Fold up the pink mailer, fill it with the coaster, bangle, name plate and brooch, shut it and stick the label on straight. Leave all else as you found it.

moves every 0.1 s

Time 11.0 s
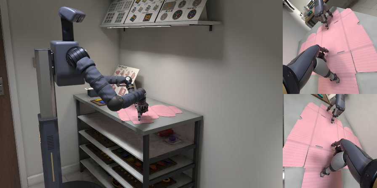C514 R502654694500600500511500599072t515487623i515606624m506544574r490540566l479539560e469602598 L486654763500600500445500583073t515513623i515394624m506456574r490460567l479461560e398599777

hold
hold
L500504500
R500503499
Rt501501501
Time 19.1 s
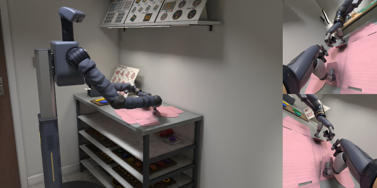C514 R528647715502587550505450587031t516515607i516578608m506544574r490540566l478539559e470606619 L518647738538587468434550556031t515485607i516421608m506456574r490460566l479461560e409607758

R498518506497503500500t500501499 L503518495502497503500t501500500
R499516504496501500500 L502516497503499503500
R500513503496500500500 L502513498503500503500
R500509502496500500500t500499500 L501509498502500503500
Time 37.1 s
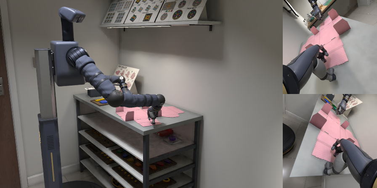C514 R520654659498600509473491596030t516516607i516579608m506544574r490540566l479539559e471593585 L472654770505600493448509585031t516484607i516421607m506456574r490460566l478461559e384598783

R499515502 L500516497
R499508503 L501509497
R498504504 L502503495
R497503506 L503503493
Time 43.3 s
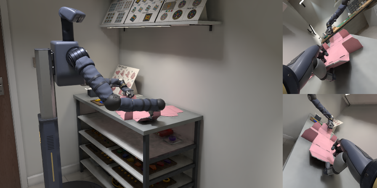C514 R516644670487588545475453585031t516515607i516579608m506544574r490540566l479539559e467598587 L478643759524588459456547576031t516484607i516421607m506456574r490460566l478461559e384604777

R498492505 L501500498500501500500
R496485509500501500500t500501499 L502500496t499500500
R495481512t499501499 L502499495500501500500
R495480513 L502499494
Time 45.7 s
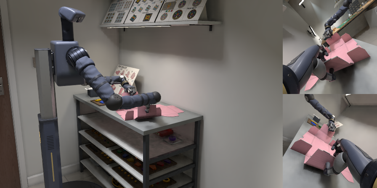C514 R510636685487588545475453585031t516515607i516579608m506544574r490540566l479539559e469599590 L482635749524588459456547577031t515485607i516421607m506456574r490460566l478461559e386603777

R499501501 L503495493
R503497492 L498497505500500501500t501499500
R508492480498500500500 L492499520502500501500
R510493473495500499500t500501499 L489500528505500502500
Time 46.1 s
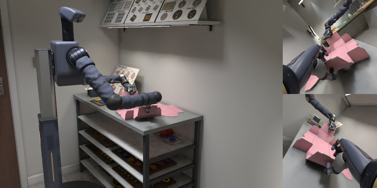C514 R512635680487589544475455586031t516515607i516579608m506544574r490540566l479539559e469597588 L481634752523589461456545577031t516484607i516421607m506456574r490460567l479461559e385602779

R511496472491500498500 L488500528508500504500
R510496475489500497500 L490497525510499506500
R509493480488500496500t500499500 L492494521511500507500
R504486490487500496500 L496486511512500507500
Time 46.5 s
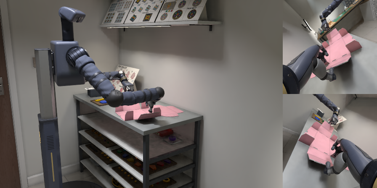C514 R516633669492595529473469591030t516516607i516579608m506544574r490540566l479539559e471591583 L476633763515595474452530582030t516484607i516421607m506456574r490460567l479461559e383597785

R500477501487500497500 L500478499512500506500t500501500
R499482504491500498500 L502482496508500504500
R499493502
L500499500
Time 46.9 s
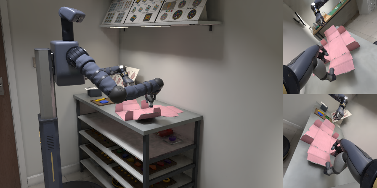C514 R517626669495598517473483595031t516515607i516579608m506544574r490540566l479539559e475586582 L476626763509598485451517585031t516485607i516421607m506456574r490460567l479461559e385592787

hold
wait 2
Li500500501
Lt501503506i500495509m500500508
Lt501511514i502485516m499493528
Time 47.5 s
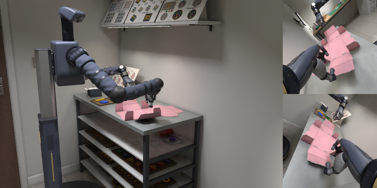C514 R517626669495598517473482595031t516515607i516579608m506544574r490540566l479539559e475587582 L476626763509598485451518585035t517487611i516418614m506457580r490460567l479461559e385592788

Lt500520515i504476514m499467545
Lt499522509i505480507m500443540
Lt500516503i504491502m501447522
Lt500507500i504498500m501468504
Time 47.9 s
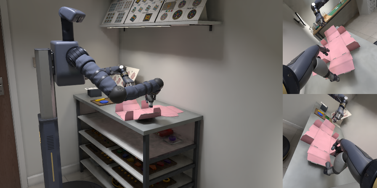C514 R517626669495598517473482595031t516515607i516579608m506544574r490540566l479539559e475587582 L476626763509598485451518585096t517511623i521395624m506401626r490460567l479461559e385592787

Lt499503499m501488499
Lt498501500
Lm500498500
Rt500498503i500503505m500500504
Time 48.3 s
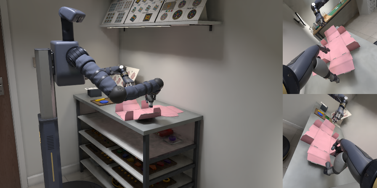C514 R517626669495598517473482595031t516515607i516579608m506543574r490540566l479539559e475587582 L476626763509598485451518585096t515512623i523394624m506394625r490460567l479461559e385592787

Rt503492512i501511514m499502521
Rt499483516i502522515m499523542
Rt499478512i504523509m500555544
Rt499481504i505511503m501553528
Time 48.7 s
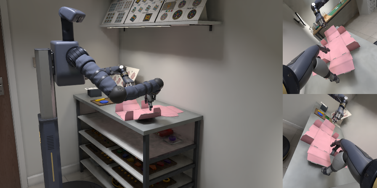C514 R517626669495598517473482595081t516495624i519604624m505579623r490540566l479539559e475587582 L476626763509598485451518585096t515512623i523394624m506394625r490460567l479461559e385592787

Ri505504500m501540508
Rt499495499i504501500m501518500
hold
Rt499503501i501499501m500498500 Lt500497501i500502501m500503500
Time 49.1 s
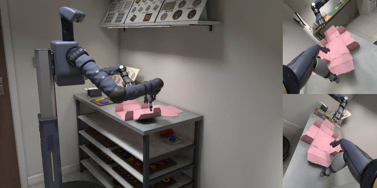C514 R517626669495598517473482595096t515488623i524606624m506606625r490540566l479539559e475587582 L476626763509598485451518585096t515512623i523394624m506394625r490460567l479461559e385592787

R501500501t500502501i500497501m500498500 L500501497t500498501
R501500503499500500500t500503501i500496501m500499500 L502501493501499501500t500496501i500503501m500501500
R502500506499499500500t500505501i500497501m500499500 L504502487t500495501m500501500r500500499
R504501509499498500500t500510502i500497501m500497500r500500499l500500499 L507503481502499501500t500487503i500505502m500505501r500500498l500500499
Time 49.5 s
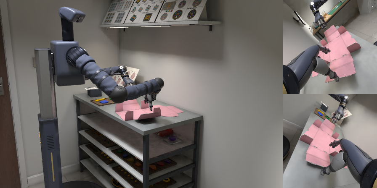C514 R517626671495599516472483594095t515493624i524602625m506603625r490540566l479539559e476587584 L477627759508599486450516585096t515507624i523398625m506396625r490460566l479461559e386593787

R505501511498498501500t500504500i500495500m500496500r500500501l500500501e510498513 L508505477502498502500t500497501i500501500m500501500r500500499l500500501
R506500513498498501500t500502500i500498500m500498500r500500501 L509505475502498501500t501489502i500506501m500506500r500500499l500500499
R506500513498498500500t500510501i500495501m500494501r500500499l501500499 L509506474503498501500t500503499i500499499m500503500r500500501l500500501
R505501513t500503500i500497500m500496500r500500499l501500500 L508506474503497502500t500502499i501498499m500505500
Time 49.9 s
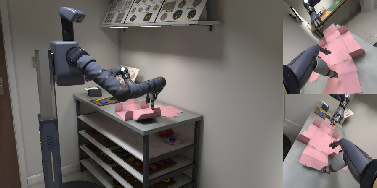C514 R520627677494599513469486594081t515501625i523597626m506598626r490540566l479539559e480586591 L481629748506599490447511584082t515500626i523406628m506402625r490460566l479461559e390596784

R505501512499498500500t500503500m500495500 L508505474502497502500t500504498i501500498m500505500
R505501512498498500500t500499499i500498499m500496500r500500501 L508505475502498501500t500500499i501502498
R505501512498498500500t500502499i500497499m500495500 L509505474503498501500t500498499i500503498m500505500
R506501512499498501500i500496500m500495500 L509505474503498501500t500496500i500499499m500504500
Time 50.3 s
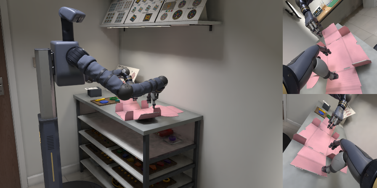C514 R522627682493599510466488593074t515503624i523592625m506592626r490540566l479539560e483586598 L485632737503600495443506582078t515501624i524408626m506408625r490460566l479461560e396598779

R506501513499498501500t500504500i500495500m500495500 L509505475502498501500t500495500i500503500m500505500
R505501513498498500500t500505500i500494500m500495500 L508505475502498502500t500495500i500504500m500504500
R505501512t500506500m500495500 L508505475503498502500t500496500m500503500
R505501512498499500500i500495500m500495500 L508505476503498501500t500497500i499500500
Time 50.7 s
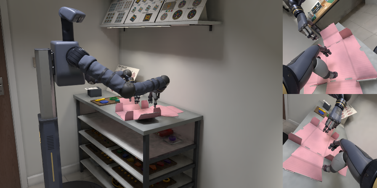C514 R524628687492599508464490593063t515508624i523586625m506586626r490540566l479539560e486586606 L489634726501600498441502580069t515496624i524411626m506412625r490460566l479461560e403600774

R506501513498498500500t500505500i500495500m500495500 L506504480502498500500t500490500i500504500m500505499r500500498l500500498
R506500513499498500500t500502500i500499500m500499500 L504502487501499500500t499500500i500499500m500501500r499500500l500500499
R505501513499498500500t500512499i500495500m500495499r500500498l500500499 L502501493t500494500i500504500m500503500r500500499
R505501513498498500500t500503500m500496500r499500500l500499500 Lt500503500i500500499m500498501r500500501l500500501
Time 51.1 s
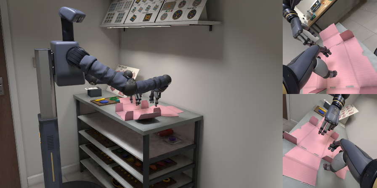C514 R527629693491599505461492592050t515516624i523581625m506581625r490540565l479539559e488584614 L491635721500600500440500580061t515490625i523413626m506415625r490460565l479461559e406600770

R505500513498498500500t500504500i500495500m500495500r499500500 Lt500502500m500498500
R505500512498498501500t500502500i500495500m500495500r500500501l500500501 Li500499500
R505501512498498501500i500495500m500495500
R505501512499498500500t499500500i500498500m500498500
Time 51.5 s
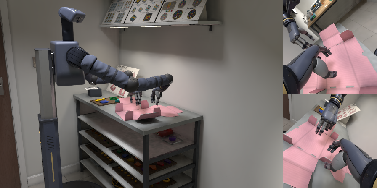C514 R529629699490599502458494591042t515519624i523575625m506575625r490540566l479539560e490581623 L491635721501600500440500580066t515493625i523413625m506413625r490460566l478461560e406601770

R504501509499499500500t500509499i500496499m500496499r500500499l500500499
R503500506499499500500t500502500i500498500m500498500r500500499
R501499504t501508499i500496499m500496499
R500500501t500498500i500501500m500500501
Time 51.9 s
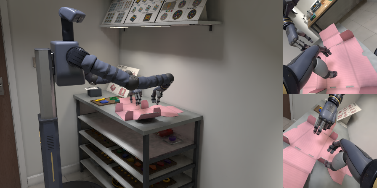C514 R530629701489599501457495590033t516524623i523572625m506572625r490540565l478539559e490579629 L491635721501600500440500580066t515493625i523413625m506413625r490460566l478461560e406601770

Rt500497501r500500501l500500501
Ri500502501
Rt500499501m500499500
R500505500t500502499m500498499l501500500 L500512500
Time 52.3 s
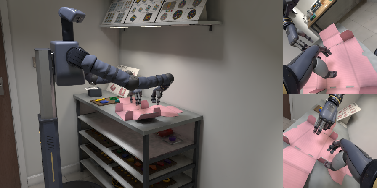C514 R530629701490599501457495590037t515521625i523574625m506572626r490540566l478539560e490579628 L491636721501600500440501580066t515493625i523413625m506413625r490460566l478461560e406601770

R500514500t500508499i500497500m500495499r500501498l501500498 L500530500
R500520500t500502500i500499500m500499500r500500499l501500500 L500538500
R500522500t500507499i500496499m500497499r500500499l500500499 L500535500500499500500
R500521500t500501501i500496500m500497501r500500501l500500501 L500529500
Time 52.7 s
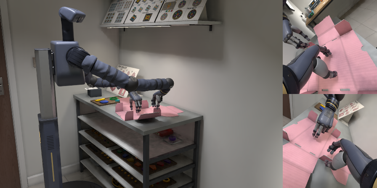C514 R530638701489599501457495590028t515527624i523571625m506569625r490540565l479539559e489582631 L491651721500600500439500579066t515493625i523413625m506413625r490460566l478461560e404604767

R500517500t500502500i500495500m500497500 L499523500500500500500
R500511500 L499514500
Rt500505499m500497499l500500499
Rt501511497i500496498m500495498r500500497l500500497 L498512502
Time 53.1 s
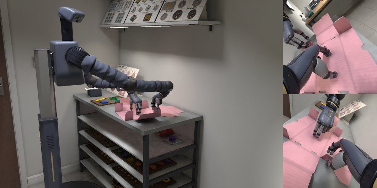C514 R530642701490599501457494590022t515530624i523567625m506565625r490540566l479539559e488582633 L491653720501600500439501579067t515495624i523413625m506414625r490460566l478461560e404605765

Rt500502500i500498500m500499500r500500499l500500499
Rt500504499i500496499m500498499r500500498l500500499 Lt500497500i501499500m501498501
Rt499498502i500499501m500498501r500500502l500500502
Ri500497500
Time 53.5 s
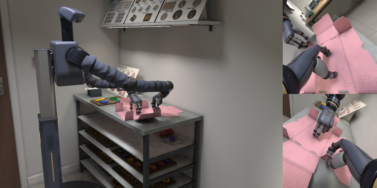C514 R530642701490599501457495590014t515534623i523563624m506563624r490540564l478539558e488583633 L491653721501600500439501579067t515495624i524413625m506414625r490460566l478461560e404605765

Rt500500501i500498501m500498501 Lt500496500
Rt500503501i500497501m500496501 Lm500497501
Rt500504500i500496500
Rt500505500i500495500m500495500 Lt500495501
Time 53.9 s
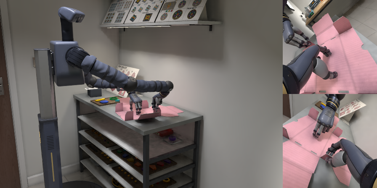C514 R530642701490599501457495590008t515536625i523559625m506558626r490540566l478539560e488583633 L491653721501600500439501579067t515495624i524413625m507413625r490460566l478461560e404605765

Rt500506500i500494500m500495500 L498512501
Ri500495500m500495500
Rt500505500i500494500m500495500 Lt500495501
R500501499501500498500t500506498i500497499m500498499
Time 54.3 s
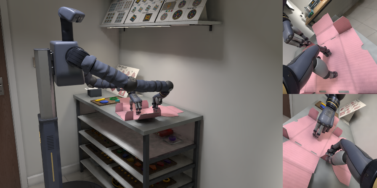C514 R530641701490600501457495590000t515539625i524554626m506554626r490540566l478539560e488583633 L491653721501600500439500579067t515495625i524413625m506413625r490460566l478461560e404605765

R495501497502500495500t501514494i499494497m500495496r500500497l501500498 Lm500497501
R490501495503501492500t502522490i498491495m500492494 Lt500494500
R487500495504501491500t503521491m499491495r500500497l501500497e491514462 Lm500496501
R485501494505500490500i497490496r500500497l501500497e490511462 Lt499494500m500496502
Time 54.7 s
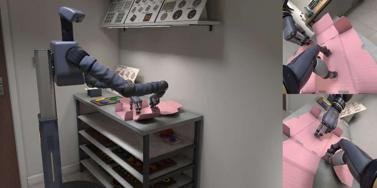C514 R526641699504600507457495590000t515541624i524554625m506554624r490540563l479539557e486588620 L491653720501600500439500579067t515495624i524413625m507413625r490460566l478461560e404605765

R483503494505500490500r500500497 Li499500500m499496502
R482505494505500490500m500491496r500500497l500500498
R482508493505500489500r500500497l500500498 Lt500493500
R483512493506500489500
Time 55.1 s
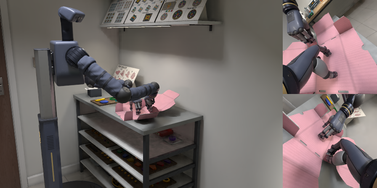C514 R519642697522596515457495590000t513541624i522554625m506553624r490540559l479539554e480593605 L491653720501600500439501580067t515495624i523412625m507413625r490460566l478461560e404605765

R483516493506501490500t506520492i499489496r500501497l500501498
R485519494505501490500 Lm498496501
R487522494504500490500
R490523495504500491500r499501499l500501499
